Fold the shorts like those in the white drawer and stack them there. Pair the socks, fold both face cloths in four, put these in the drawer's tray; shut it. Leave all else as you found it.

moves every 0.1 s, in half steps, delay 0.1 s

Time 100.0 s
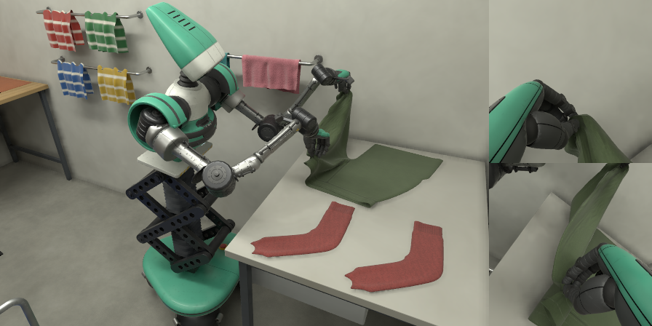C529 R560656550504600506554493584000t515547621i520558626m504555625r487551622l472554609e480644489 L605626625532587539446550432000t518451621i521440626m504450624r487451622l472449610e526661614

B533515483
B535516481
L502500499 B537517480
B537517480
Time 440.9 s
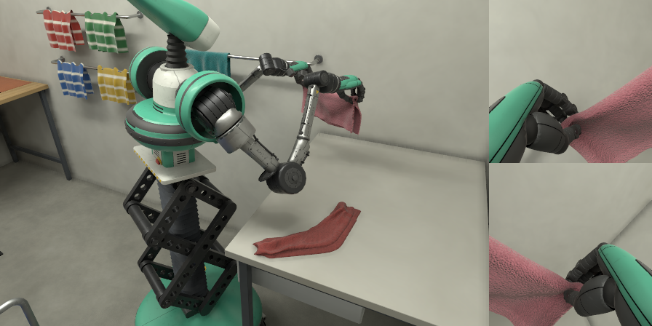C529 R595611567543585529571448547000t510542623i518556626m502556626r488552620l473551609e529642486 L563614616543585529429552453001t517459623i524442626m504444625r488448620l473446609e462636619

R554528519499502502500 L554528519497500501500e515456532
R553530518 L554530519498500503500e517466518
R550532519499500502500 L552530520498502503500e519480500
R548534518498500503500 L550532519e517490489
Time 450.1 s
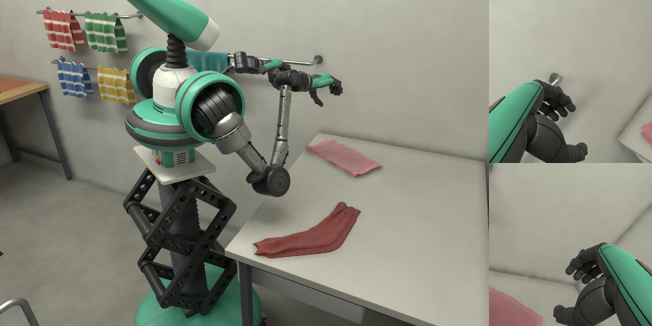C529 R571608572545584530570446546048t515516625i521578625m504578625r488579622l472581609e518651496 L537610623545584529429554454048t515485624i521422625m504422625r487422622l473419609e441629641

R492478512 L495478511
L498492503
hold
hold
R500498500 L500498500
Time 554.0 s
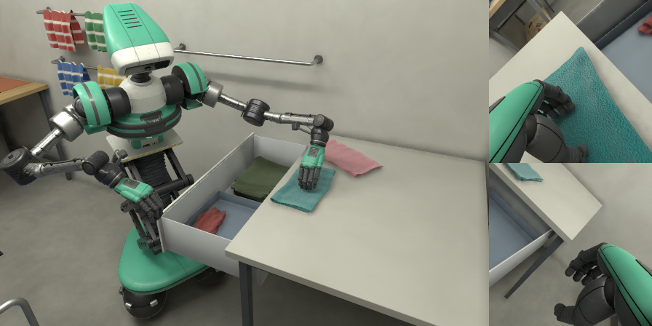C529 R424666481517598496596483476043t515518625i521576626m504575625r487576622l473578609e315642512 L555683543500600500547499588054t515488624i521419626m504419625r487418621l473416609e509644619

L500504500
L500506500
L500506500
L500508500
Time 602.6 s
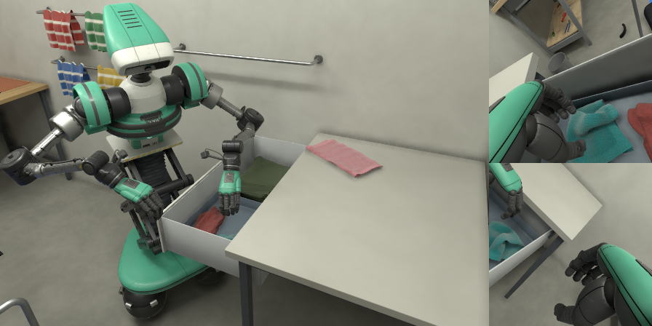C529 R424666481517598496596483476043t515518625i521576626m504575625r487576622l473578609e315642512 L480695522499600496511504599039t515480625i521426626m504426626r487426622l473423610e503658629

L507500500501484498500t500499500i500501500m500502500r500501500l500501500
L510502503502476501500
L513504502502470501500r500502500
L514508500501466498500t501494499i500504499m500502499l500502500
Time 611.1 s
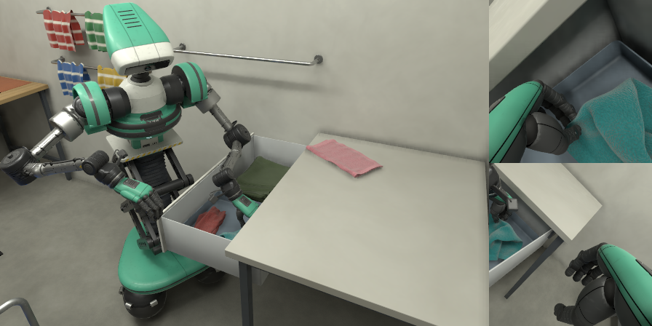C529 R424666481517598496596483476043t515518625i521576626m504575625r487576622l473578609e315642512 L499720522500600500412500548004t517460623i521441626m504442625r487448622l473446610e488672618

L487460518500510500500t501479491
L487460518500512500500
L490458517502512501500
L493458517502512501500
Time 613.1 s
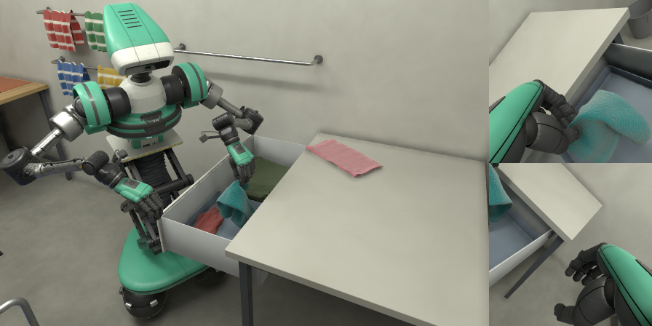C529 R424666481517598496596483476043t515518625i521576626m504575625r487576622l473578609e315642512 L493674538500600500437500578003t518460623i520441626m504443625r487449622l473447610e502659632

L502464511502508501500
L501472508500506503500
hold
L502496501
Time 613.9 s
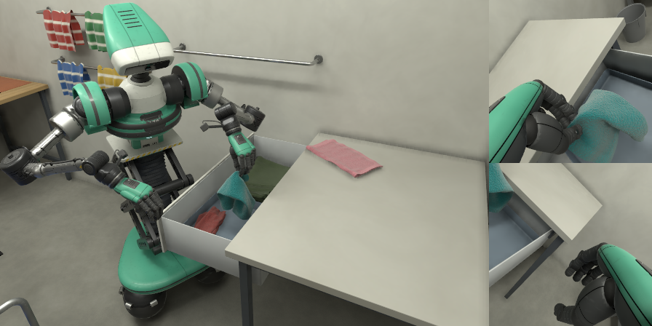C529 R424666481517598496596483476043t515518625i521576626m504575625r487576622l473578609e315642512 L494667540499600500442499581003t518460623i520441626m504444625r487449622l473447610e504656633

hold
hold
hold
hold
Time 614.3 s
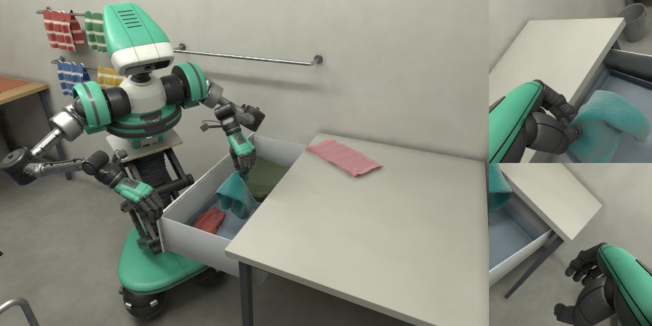C529 R424666481517598496596483476043t515518625i521576626m504575625r487576622l473578609e315642512 L494667540499600500442499581003t518460623i520441626m504444625r487449622l473447610e504656633

hold
hold
hold
hold
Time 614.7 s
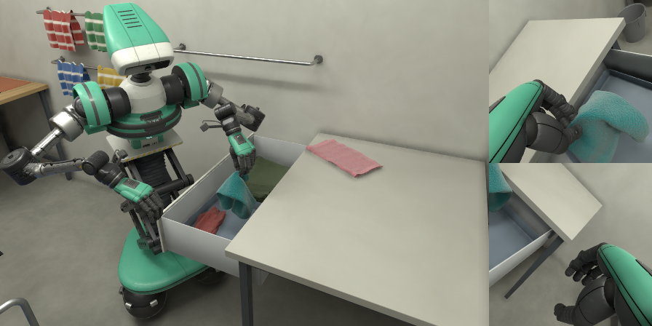C529 R424666481517598496596483476043t515518625i521576626m504575625r487576622l473578609e315642512 L494667540499600500442499581003t518460623i520441626m504444625r487449622l473447610e504656633

hold
hold
hold
hold
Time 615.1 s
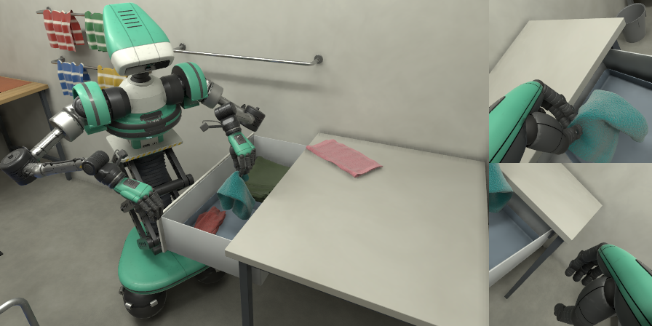C529 R424666481517598496596483476043t515518625i521576626m504575625r487576622l473578609e315642512 L494667540499600500442499581003t518460623i520441626m504444625r487449622l473447610e504656633

hold
hold
hold
hold
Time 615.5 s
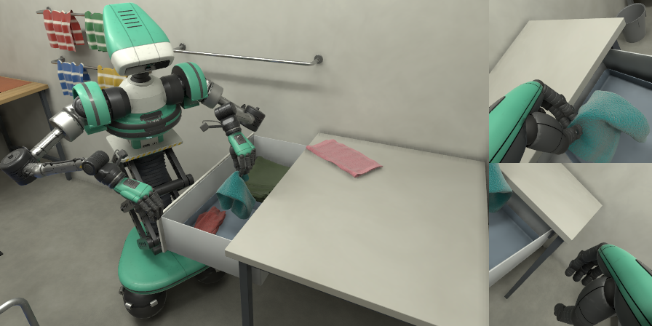C529 R424666481517598496596483476043t515518625i521576626m504575625r487576622l473578609e315642512 L494667540499600500442499581003t518460623i520441626m504444625r487449622l473447610e504656633

hold
hold
R513500506500498500500t500499500i500501500m500501500r500501500l500501500
R530500514500494503500t500498500i500502500m500502500r500502500l500502500
R544498521500490503500t500496500i500504500m500504500r500504500l500504500
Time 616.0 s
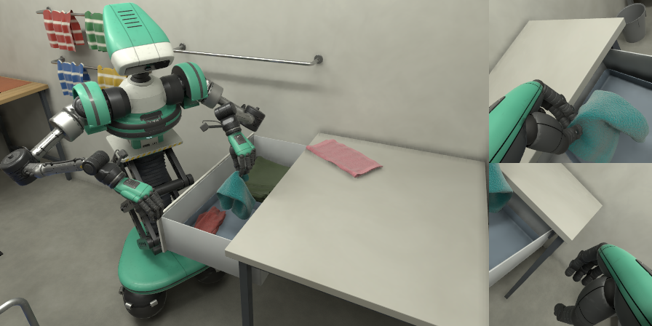C529 R425666481517598497596483477043t515518625i521576626m504576625r487576622l473578609e316642512 L493667540499600500442499581003t518460623i520441626m504444625r487449622l473447610e504656633

R555498526499488504500t500498500i500502500m500502500r500502500l500502500
R559498527499488504500t500495500i500505500m500505500r500505500l500505500
R561498528500486503500t500498500i500502500m500502500r500502500l500502500
R561498528500486503500t500494500i500505500m500505500r500506500l500505500
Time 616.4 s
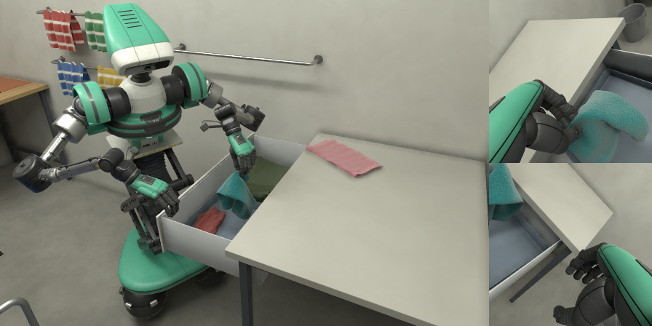C529 R438666487514599498598486486052t515513625i521580626m504581625r487581622l472583609e331648508 L494667540499600500442499581003t518460623i520441626m504444625r487449622l473447610e504656633

R560498530499488504500t500498500i500502500m500502500r500502500l500501500
R558498529499488504500t500494500i500506500m500506500r500506500l500505500
R559498527500488503500t500498500i500502500m500502500r500502500l500502500
R559498527499488502500t500494500i500506500m500506500r500506500l501503500
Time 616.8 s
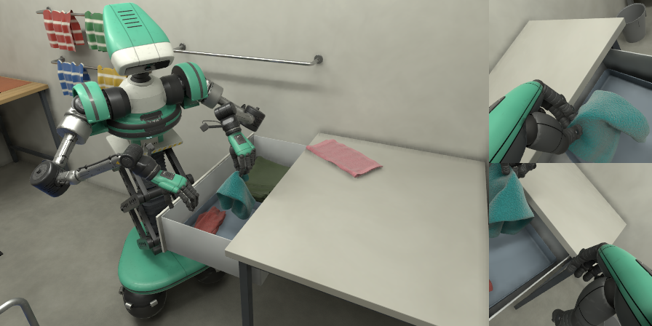C529 R449666492511599499599489494059t515510625i521584626m504584625r487585622l472587609e342650506 L494667540499600500442499581003t518460623i520441626m504444625r487449622l473447610e504656633

R558500529499486502500t500497500i500503500m500503500r500503500l500502499
R558500529500486503500t500493500i500506500m500506500r500506500l500506498
R558498529500488503500t500497500i500503500m500503500r500503500l500504498
R549498525500490503500t500495500i500505500m500505500r500505500l499506498
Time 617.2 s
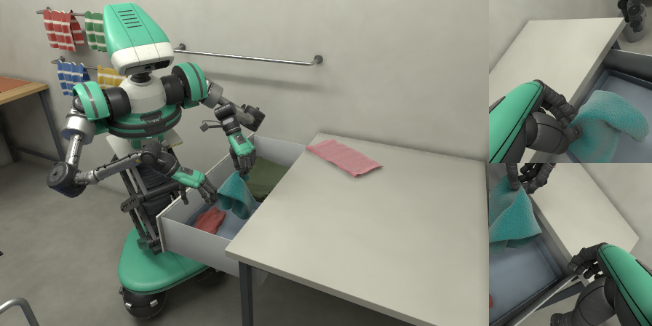C529 R461666498509600501600491504070t515504625i521590626m504590625r487590622l473589609e355651505 L494667540499600500442499581003t518460623i520441626m504444625r487449622l473447610e504656633

R534498517499492502500
R517500510
hold
R500498500
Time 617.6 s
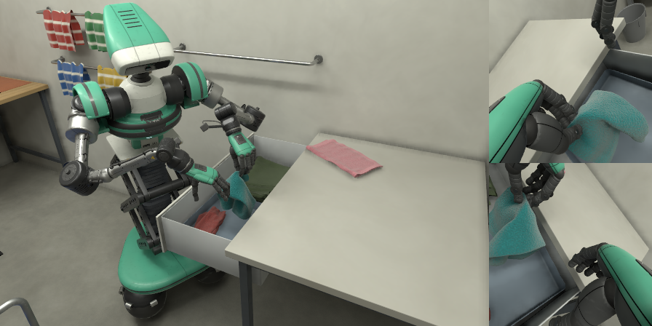C529 R469666502507600501599493510080t515499625i521594626m504594625r487595622l472595607e364650505 L494667540499600500442499581003t518460623i520441626m504444625r487449622l473447610e504656633

hold
hold
hold
hold
hold
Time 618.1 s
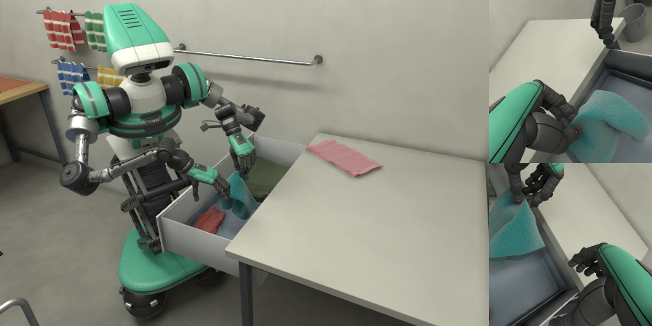C529 R469666502507600501599493510080t515499625i521594626m504594625r487595622l472595607e364650505 L494667540499600500442499581003t518460623i520441626m504444625r487449622l473447610e504656633

hold
R499500504506504499500t500499500i500501500m500501500l500501499
R498500506511508495500t500497500i500503500m500503500r500503500l500503499
R497502510517514490500t500498500
R498504516521518488500t500497500i500503500m500503500r501503500l500505498
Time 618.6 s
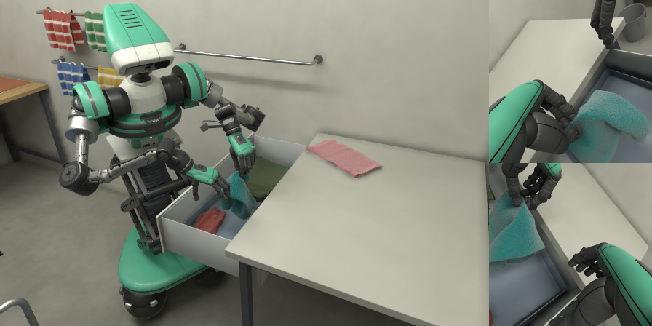C529 R469666503509600504599491507083t515498625i521596626m504595625r487596622l472595607e363651506 L494667540499600500442499581003t518460623i520441626m504444625r487449622l473447610e504656633

R500504517521518488500
R502506518521518488500t500497500i500503500m500503500r500503500l500503498
R503508520524518487500
R505510521524518487500t500497500i500502500m501504500r500504500l500503499
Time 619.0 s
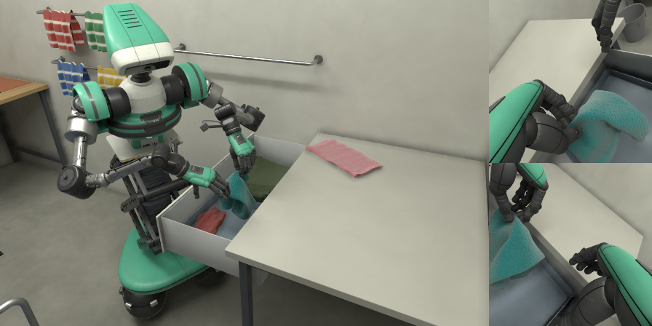C529 R470667507519597517598482492090t515494625i521600626m503599626r488599622l472599605e359656508 L494667540499600500442499581003t518460623i520441626m504444625r487449622l473447610e504656633

R507510522524520487500
R507510522521520488500t501497499i500502499m500503500r500503499l500502499e480524518
R507514525521518488500e482524519
R507514525522518486500t500497500i500503499m500502500r500502500l500502499
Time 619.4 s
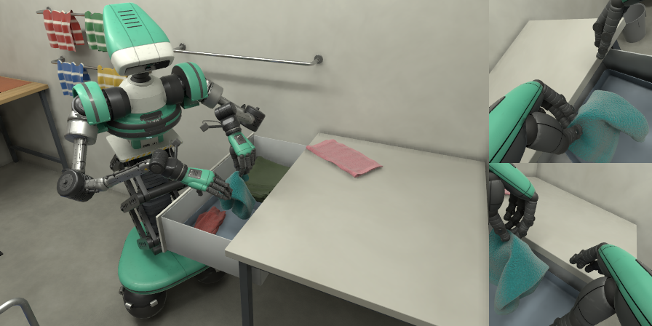C529 R471669512531590530594476474096t515491624i521601626m504603626r488603622l472602603e355662512 L494667540499600500442499581003t518460623i520441626m504444625r487449622l473447610e504656633

R509516526524518487500i500505499m500503500r500502500
R510516524521518488500m500502500
R513516526516514492500t500499500i500503499m500502500r500502500l500501500
R514518529511508495500r500501500
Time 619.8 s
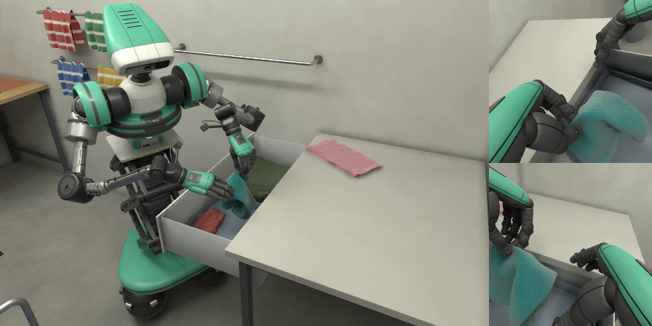C529 R474672517543581539587474458096t515488623i521604625m504606626r487606621l472604602e352668518 L494667540499600500442499581003t518460623i520441626m504444625r487449622l473447610e504656633

R518522530505504496500
R522528531
R525532530
R527534531
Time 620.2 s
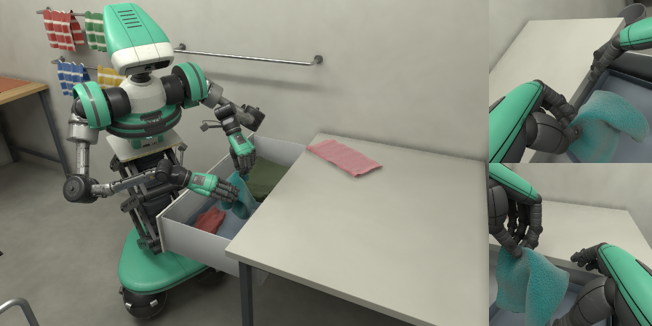C529 R479678524547578542584473453096t515488623i521606624m504606626r487607621l472603603e355673524 L494667540499600500442499581003t518460623i520441626m504444625r487449622l473447610e504656633

R523528526
R518522520
R510512510
hold
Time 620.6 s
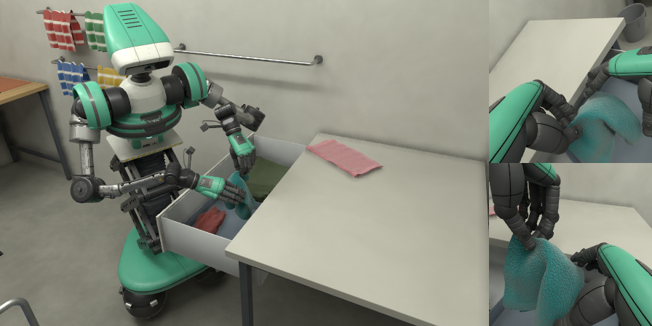C529 R483683529547578541584473453096t515487623i521605624m504606626r487607621l472603603e357675527 L494667540499600500442499581003t518460623i520441626m504444625r487449622l473447610e504656633

hold
hold
hold
hold
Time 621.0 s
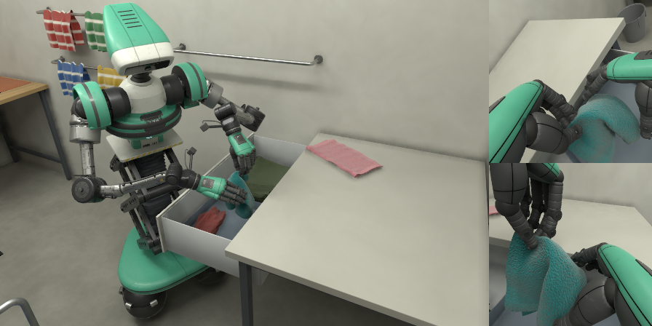C529 R483684529547578541584473453096t515487623i521605624m504606626r487607621l472603603e358676527 L494667540499600500442499581003t518460623i520441626m504444625r487449622l473447610e504656633

hold
hold
hold
hold
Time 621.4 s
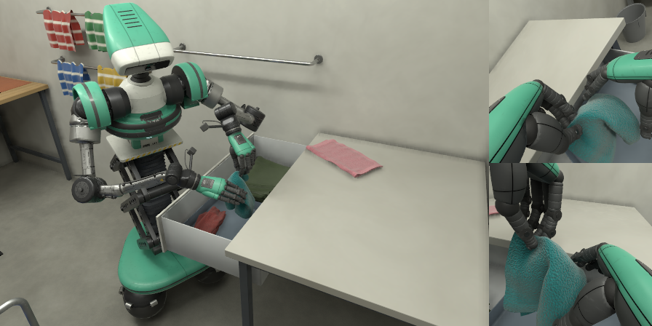C529 R483684529547578541584473453096t515487623i521605624m504606626r487607621l472603603e358676527 L494667540499600500442499581003t518460623i520441626m504444625r487449622l473447610e504656633

hold
hold
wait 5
Rt500502501r500497500l500499500
Rt500510503i500495502m500497500r500494500l500497502
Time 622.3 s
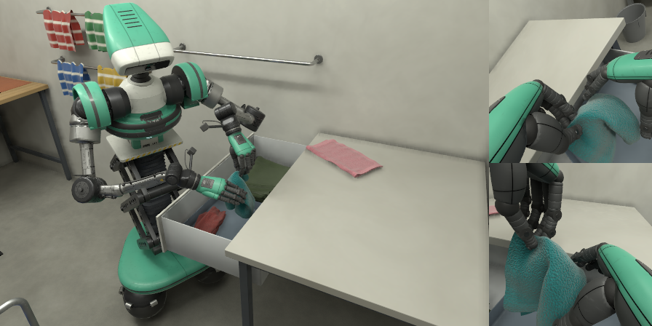C529 R483684529547578541584473453096t515488623i521605624m504606626r487606622l473602603e358676527 L494667540499600500442499581003t518460623i520441626m504444625r487449622l473447610e504656633

Rt500518504i499491503m500495501
Rt500522504i499488503m500492500r500495500l499498501
Rt501518502i500490502m500493500
R499498502t501519501i500491502m500493500r500497500
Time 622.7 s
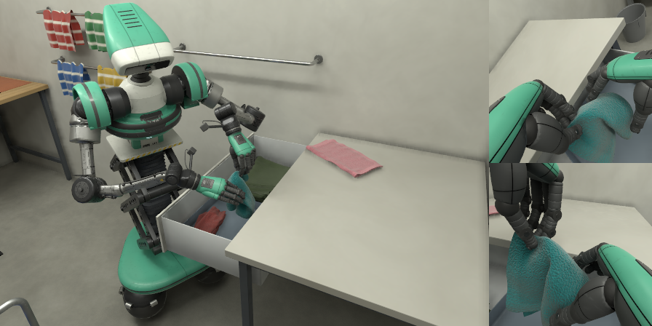C529 R483684529547578541584473453074t515507627i520593628m504600626r488599621l472599605e358676527 L494667540499600500442499581003t518460623i520441626m504444625r487449622l473447610e504656633

Rt501521499i500491501m500493500r500498500l500499501
R499498502t502530494i500486499m500490499r500497500l500498501
Rt502522494r500497500
R500498500t503529483i500472490m500472496r500493500l500494502
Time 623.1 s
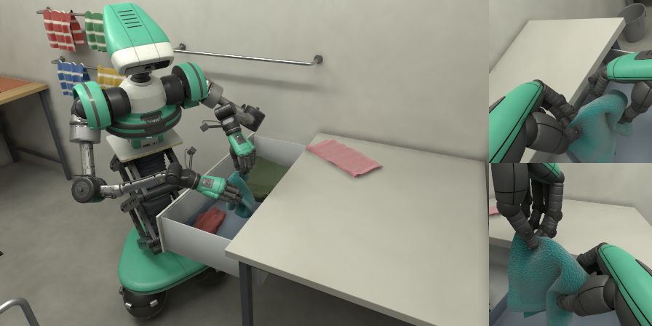C529 R483683529547578541584473453028t517539624i520576628m504588625r488596621l472595607e358676527 L494667540499600500442499581003t518460623i520441626m504444625r487449622l473447610e504656633

R500498500t502521487i500474492m500472497r500489500l500493502
Rt500511494i500481494m500479498r500492500l500496501
R499496502t498489503i500501500m500504502r500498500l499503499
Rt497467505i500519501m500520502r500505500l499506498
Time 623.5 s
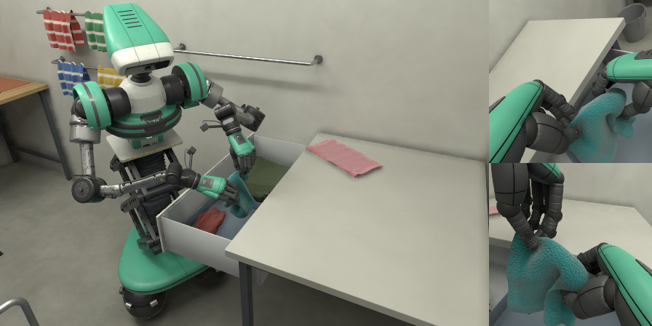C529 R483683529547578541584473453010t518542620i521567625m504568625r488586621l473586610e358676527 L494667540499600500442499581003t518460623i520441626m504444625r487449622l473447610e504656633

Rt497461504i500524500m500523501l499507498
R500500500t499467500i500521499m500517499r500504500
Rt500485499i500508499m500507499
Rt500496500
